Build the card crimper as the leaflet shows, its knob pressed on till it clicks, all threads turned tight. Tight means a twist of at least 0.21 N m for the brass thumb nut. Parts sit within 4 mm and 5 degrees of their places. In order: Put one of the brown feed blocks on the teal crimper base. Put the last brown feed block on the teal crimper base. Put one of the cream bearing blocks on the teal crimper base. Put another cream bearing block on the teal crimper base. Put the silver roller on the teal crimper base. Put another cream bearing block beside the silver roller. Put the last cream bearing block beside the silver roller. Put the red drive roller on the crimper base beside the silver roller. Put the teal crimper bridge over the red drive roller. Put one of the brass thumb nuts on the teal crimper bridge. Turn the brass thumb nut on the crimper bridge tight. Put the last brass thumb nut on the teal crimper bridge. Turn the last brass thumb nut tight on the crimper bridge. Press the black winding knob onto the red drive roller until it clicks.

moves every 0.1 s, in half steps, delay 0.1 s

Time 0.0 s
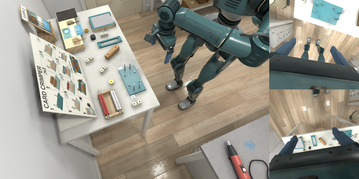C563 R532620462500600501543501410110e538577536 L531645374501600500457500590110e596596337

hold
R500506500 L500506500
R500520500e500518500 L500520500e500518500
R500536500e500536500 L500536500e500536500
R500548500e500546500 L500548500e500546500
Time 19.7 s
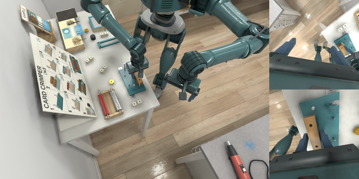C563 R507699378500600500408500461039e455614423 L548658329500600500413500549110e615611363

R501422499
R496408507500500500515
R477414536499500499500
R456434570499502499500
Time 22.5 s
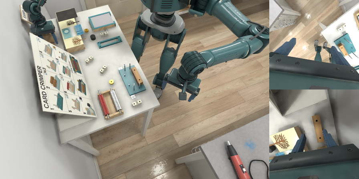C563 R379689425507598482404501471054e411614499 L548658329500600500413500549110e615611363

R494524497
hold
hold
hold
R497514500
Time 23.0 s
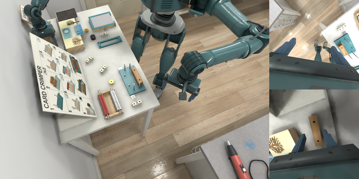C563 R378693424506598481404500471054e411616496 L549658329500600500413500549110e615611363

R494528497
R494538497
R494538497
R496532499
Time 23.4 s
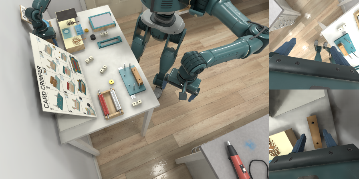C563 R377698424506598481404500471054e411617494 L548658329500600500413500549110e615611363

R499522499
R500512500
hold
hold
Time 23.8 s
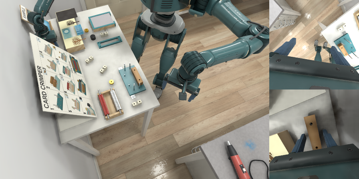C563 R376703423506598481404500471054e411619492 L548658329500600500413500549110e615611363

R500500500500500500460
R499500501500500500460
R499500501500500500460
R500500500500500500460
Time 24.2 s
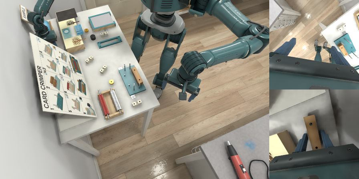C563 R376703423506598481404500471037e411619492 L549658329500600500413500549110e615611363

R500500500500500500467
hold
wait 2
R501476501
R506450503
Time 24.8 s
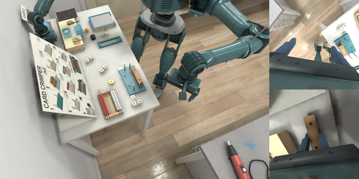C563 R376703423506598481404500471027e411619492 L549658329500600500413500549110e615611363

R523424506
R545412509500498500500
R573414516
R597426520500498497500e513480568
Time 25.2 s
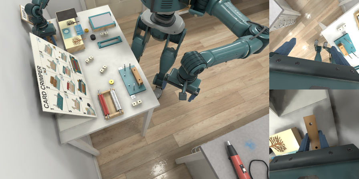C563 R381689425505598481404500471027e411615500 L548658329500600500413500549110e615611363

R616444519500498497500
R626458515
R630470508501496499500
R633478500
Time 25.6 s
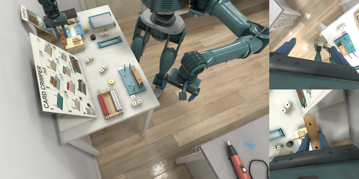C563 R403676429506598481405500470027e414613513 L549658329500600500413500549110e615611363

R633488488
R633494480500496497500
R629496467e488470436
R627498456499496499500e489462408
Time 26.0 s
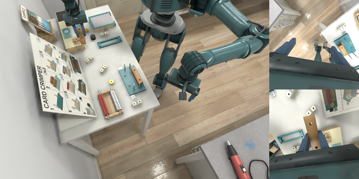C563 R431673428506598481405500468027e413612512 L549658329500600500413500549110e615611363

R621500444e494454387
R617502434
R609500423500496500500
R605500413
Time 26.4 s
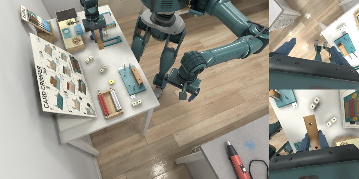C563 R456673417506598481406500466027e412603489 L548658329500600500413500549110e615611363

R597500404500496497500
R588498398e555486369
R580498393499498499500e563490381
R573502388
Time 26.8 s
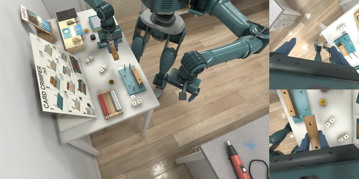C563 R477673398507598483407500464027e421599459 L548658329500600500413500549110e615611363

R566516387499498499500
R556532394
R534560431497498500500
R513580471
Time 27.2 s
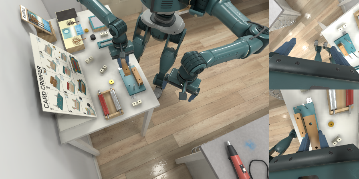C563 R491676375508598483407501462027e436602437 L549658329500600500413500549110e615611363

R502574493
R499554499
R499532499
R499518499
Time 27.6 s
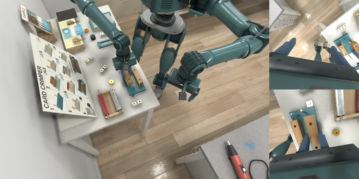C563 R493690372508598481408500462027e439611433 L548658329500600500413500549110e615611363

R500506500
hold
hold
hold
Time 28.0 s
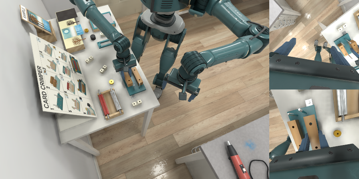C563 R493693372508598481408500462027e439612432 L549658329500600500413500549110e615611363

R500502500
R500504500
R500508500
R501508499
R501508499
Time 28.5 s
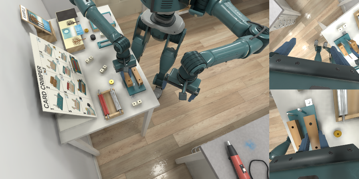C563 R493694372508598481407500462027e439613432 L549658329500600500413500549110e615611363

R500508500
R500508500
R500508500e501500499
R500510500e503500497
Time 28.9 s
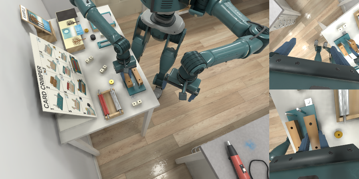C563 R493695371508598481408500462027e440614432 L548658329500600500413500549110e615611363

R500510500e500504500
R500510500e501506499
R500510500e501504499
R500510500e501504499
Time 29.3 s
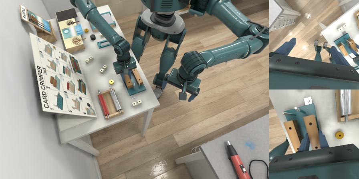C563 R493698371508598481408500462027e440614432 L549658329500600500413500549110e615611363

R500510500e501504499
R500510500
R500510500
R500508500
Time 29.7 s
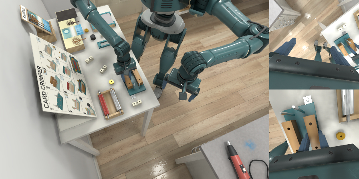C563 R493700371508598481407500462027e441615431 L548658329500600500413500549110e615611363

hold
hold
R500500500
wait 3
R500500500500500500512
hold
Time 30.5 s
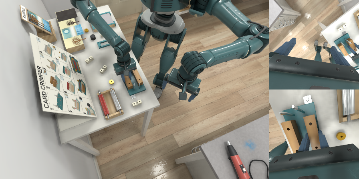C563 R493700371508598482408500462027e441616431 L549658329500600500413500549110e615611363

hold
hold
R500494500
R500478500
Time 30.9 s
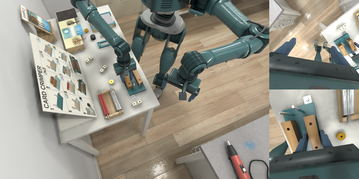C563 R493700371508598482407500462039e441616431 L549658329500600500413500549110e615611363

R500460500
R500442500
R500432500
R500434500
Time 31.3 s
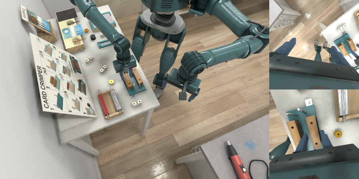C563 R493692371508598481407500462039e440611432 L548658329500600500413500549110e615611363

R500442500
R501454499
R500470500
R500486500
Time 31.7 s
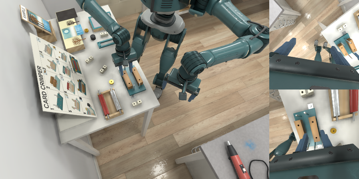C563 R493680371507598481408500462039e439605434 L549658329500600500413500549110e615611363

hold
hold
hold
B500501500
B501505499
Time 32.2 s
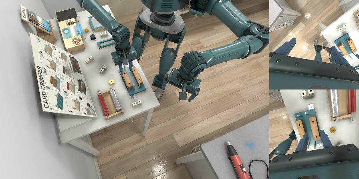C563 R493678371507598482408500462039e439604434 L549658329500600500413500549110e615611363

B502509498
B503513496
B504517496
B505521495
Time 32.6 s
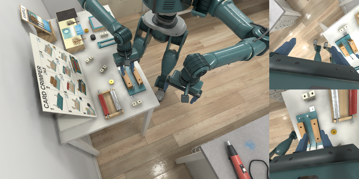C563 R495678369507598482407500463039e441604433 L551658326500600500413500549110e617611361

B506524494
B506527493
B507529492
B508532492
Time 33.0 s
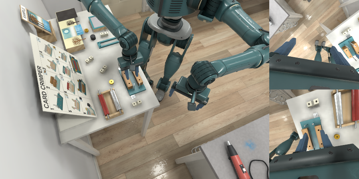C563 R501678363507598481407500464039e448604428 L556658319500600500414500551110e622611353

B508534492
B508537491
B509538490
B510539490
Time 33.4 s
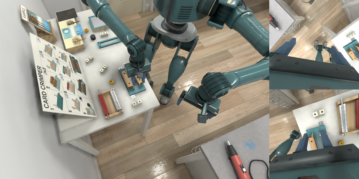C563 R510678353507598481406500467039e457604420 L563658308500600500415500553110e630611341

B509539490
B509539490
B509538490
B509538491
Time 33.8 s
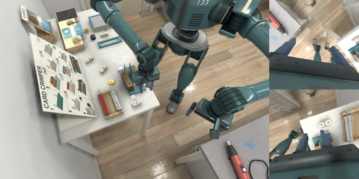C563 R519678343506598481405500470039e468604411 L571658296500600500417500556110e638611326

B509537491
B509536491
B508534491
B507532492
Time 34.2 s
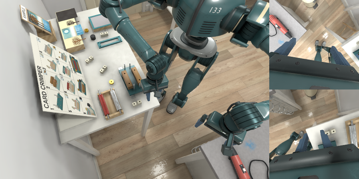C563 R527678332505598481404500472039e478604402 L577658284500600500418500558110e646611313

B507528493
B506525494
B505522494
B504519495
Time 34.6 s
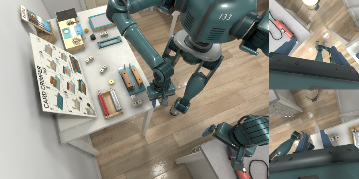C563 R533678324505598481403500474039e486604394 L582658275500600500420500560110e652611302

R500500500 B504516496
B503512497
B502508498
hold
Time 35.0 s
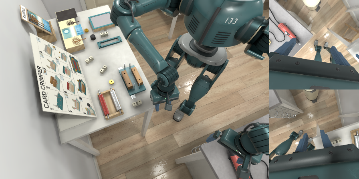C563 R536678320505598481403500475039e490604390 L585658270500600500420500561110e655611295

hold
hold
R494482503501498501537
R487464510504496501500
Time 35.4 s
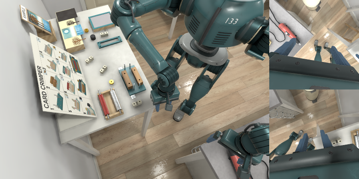C563 R536678320505598481403500475039e491604390 L585658270500600500420500561110e655611295

R466462522506494500500
R441474537508492500500
R417494549511490503500
R410516556514486506500
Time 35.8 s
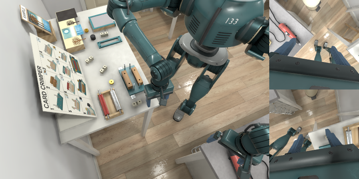C563 R526671325505599486405500470074e487601395 L585658270500600500420500561110e655611295

R416542554514486506500
R428562547514486506500
R448572533513490504500
R471570519508492503500e497526497
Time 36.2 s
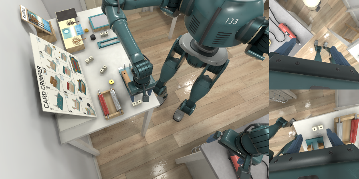C563 R510681336502600496408500461076e480605405 L585658270500600500420500561110e655611295

R486558508506494503500
R494540503
R499522501501498501500
hold
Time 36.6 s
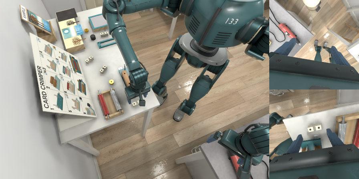C563 R507692338500600500409500458076e480611404 L585658270500600500420500561110e655611295

hold
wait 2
R500514497
R499530496
R499542496501502499500
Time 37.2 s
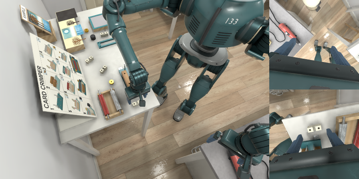C563 R507693337500600500410500457076e480611403 L585658270500600500420500561110e655611295

R500542494
R500538497
R500528500
hold
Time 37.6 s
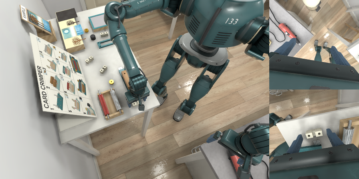C563 R507702336501600500409501458076e481617401 L585658270500600500420500561110e655611295

hold
hold
R500500500500500500460
R500500500500500500460
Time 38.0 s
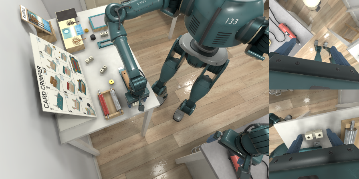C563 R507703337501600500409501458076e481617401 L585658270500600500420500561110e655611295

R500500500500500500460
R500500500500500500460
R500500500500500500460
R500500500500500500490
